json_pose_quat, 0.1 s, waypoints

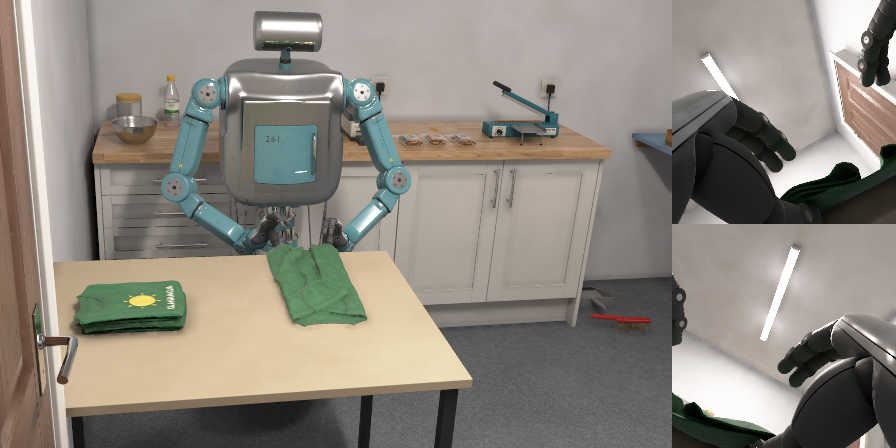R 445 -48 39, 94 34 -6, 6 2 100, 68, tips 15 6 124, 21 90 126, 4 86 125. L 456 75 27, 93 -36 -6, -6 2 -100, 43, tips 15 -18 125, 21 -75 125, 4 -75 125. Base. Camera 2483 -382 856, -91 22 -35, 21 98 5
{"right": {"position": [0.445, -0.048, 0.039], "rotation": [0.392, 0.419, 0.596, 0.562], "gripper": 0.068, "thumb": [0.015, 0.006, 0.124], "index": [0.021, 0.090, 0.126], "middle": [0.004, 0.086, 0.125]}, "left": {"position": [0.456, 0.075, 0.027], "rotation": [0.388, -0.412, 0.600, -0.565], "gripper": 0.043, "thumb": [0.015, -0.018, 0.125], "index": [0.021, -0.075, 0.125], "middle": [0.004, -0.075, 0.125]}, "base": [0.000, 0.000, 0.000]}

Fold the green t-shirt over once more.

{"right": {"position": [0.445, -0.046, 0.035], "rotation": [0.390, 0.422, 0.603, 0.554], "gripper": 0.058, "thumb": [0.015, 0.011, 0.124], "index": [0.021, 0.087, 0.126], "middle": [0.004, 0.080, 0.125]}, "left": {"position": [0.456, 0.075, 0.023], "rotation": [0.383, -0.414, 0.607, -0.560], "gripper": 0.032, "thumb": [0.015, -0.023, 0.125], "index": [0.021, -0.069, 0.125], "middle": [0.004, -0.069, 0.125]}}
